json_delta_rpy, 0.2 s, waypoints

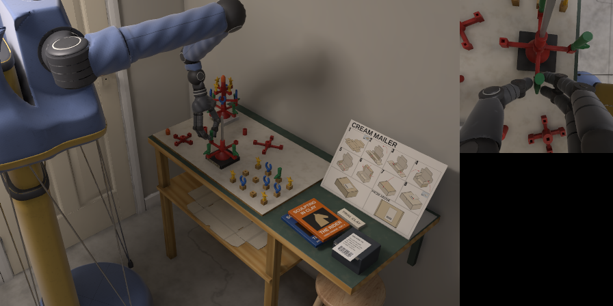R 652 -13 102, 2 -37 -93, -98 -18 5, 15, tips 0 -18 177, 15 20 178, -15 19 177. Base. Camera -224 -1682 1300, 42 71 -57, 86 -51 -1

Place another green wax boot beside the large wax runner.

{"arm": {"position": {"x": 0.0, "y": -0.1, "z": 0.1}, "grip": 0.16, "thumb": {"thumb_x": 0.0, "thumb_y": -6.5, "thumb_z": -0.6}, "index": {"index_x": 0.0, "index_y": 2.7, "index_z": 0.1}, "middle": {"middle_x": 0.0, "middle_y": 3.8, "middle_z": 0.4}}}
